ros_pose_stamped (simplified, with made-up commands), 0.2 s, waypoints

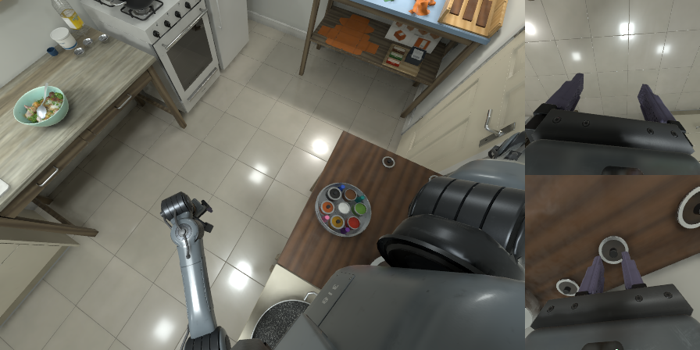R -196 -697 57, 0 1 -100, -10 -100 -1, 32. L 462 34 149, 0 0 -100, 0 100 0, 94. Base. Camera 199 -40 940, 25 -26 -93, -72 -69 0
right_pose: {position: {x: -0.1964, y: -0.6966, z: 0.0574}, orientation: {x: -0.999, y: 0.049, z: -0.002, w: 0.004}}
right_gripper: {position: 0.0324}
left_pose: {position: {x: 0.4623, y: 0.0336, z: 0.1490}, orientation: {x: 0.000, y: -1.000, z: 0.000, w: 0.000}}
left_gripper: {position: 0.0940}
base: {forward: 0.0000, left: 0.0000, turn_left: 0.000}

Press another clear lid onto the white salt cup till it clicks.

right_pose: {position: {x: -0.1965, y: -0.6984, z: 0.0576}, orientation: {x: -0.999, y: 0.050, z: -0.002, w: 0.000}}
left_pose: {position: {x: 0.4622, y: 0.0330, z: 0.1489}, orientation: {x: 0.000, y: -1.000, z: 0.000, w: 0.000}}
base: {forward: -0.0001, left: 0.0003, turn_left: -0.001}
